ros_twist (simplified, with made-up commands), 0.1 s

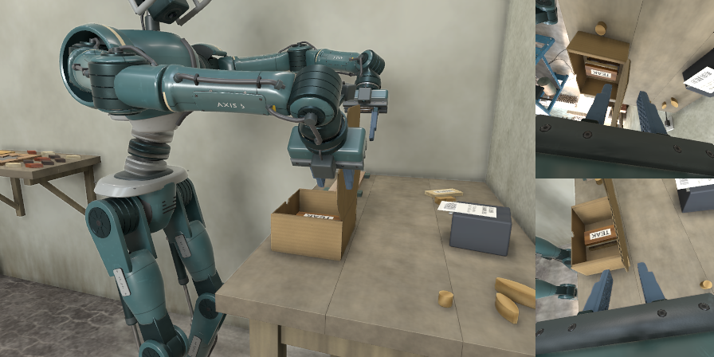R 594 -231 189, -3 72 -70, 100 5 1, 38. L 572 130 224, 3 -50 -87, 100 6 0, 38. Base. Camera 747 -858 346, -40 89 -23, 91 41 -1

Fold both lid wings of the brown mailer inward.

right_twist: {linear: {x: -0.010, y: 0.068, z: -0.079}, angular: {x: 0.00, y: 0.00, z: 0.00}}
right_gripper: {position: 0.022}
left_twist: {linear: {x: 0.003, y: -0.057, z: -0.090}, angular: {x: 0.00, y: 0.00, z: 0.00}}
left_gripper: {position: 0.022}
cmd_vel: {linear: {x: 0.000, y: 0.000}, angular: {z: 0.00}}
